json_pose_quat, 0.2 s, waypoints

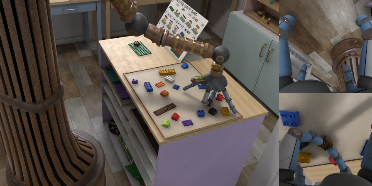R 392 -751 803, 0 0 -100, 99 -15 0, 25, tips 0 -23 162, 144 0 159, 0 23 162, -140 0 163. L 429 492 641, 0 0 -100, 85 -53 0, 195, tips 0 110 179, 110 0 179, 0 -110 179, -110 0 179. Base. Camera -848 -930 1787, 71 33 -62, 46 -89 5
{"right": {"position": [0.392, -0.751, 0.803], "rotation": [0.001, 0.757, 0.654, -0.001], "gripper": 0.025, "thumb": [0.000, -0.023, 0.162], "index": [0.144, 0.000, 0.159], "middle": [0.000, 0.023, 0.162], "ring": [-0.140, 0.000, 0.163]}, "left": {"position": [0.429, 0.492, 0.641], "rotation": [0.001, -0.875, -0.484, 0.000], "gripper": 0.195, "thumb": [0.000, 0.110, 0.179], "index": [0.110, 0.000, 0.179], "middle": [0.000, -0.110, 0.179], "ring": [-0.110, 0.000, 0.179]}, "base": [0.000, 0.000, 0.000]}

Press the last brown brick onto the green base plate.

{"right": {"position": [0.392, -0.751, 0.802], "gripper": 0.010, "thumb": [0.000, -0.019, 0.161], "index": [0.138, 0.000, 0.164], "middle": [0.000, 0.019, 0.159], "ring": [-0.141, 0.000, 0.161]}}
